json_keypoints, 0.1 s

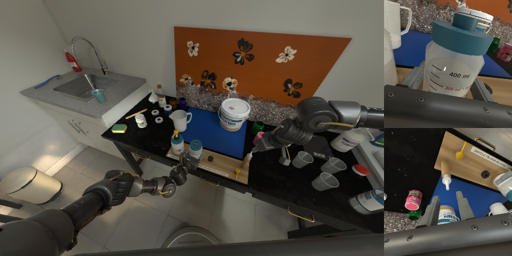R 468 -342 236, 33 7 -94, -20 98 0, 34. L 593 -58 59, 84 -53 -14, -53 -85 0, 79. Base. Head -3 46. Camera 131 -4 747, 69 -4 -72, -5 -100 0
{"right": {"points": [428.9, -350.9, 348.9, 473.4, -368.7, 235.7, 462.4, -316.1, 235.8]}, "left": {"points": [492.8, 5.5, 75.7, 567.1, -99.5, 58.8, 619.7, -15.8, 58.5]}, "base": [0.0, 0.0, 0.000], "head": [-0.052, 0.803]}

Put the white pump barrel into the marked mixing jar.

{"right": {"points": [429.7, -350.7, 348.8, 474.1, -368.7, 235.5, 463.1, -316.0, 235.6]}, "left": {"points": [493.2, 6.0, 75.6, 568.7, -97.3, 58.6, 619.0, -16.9, 58.4]}}
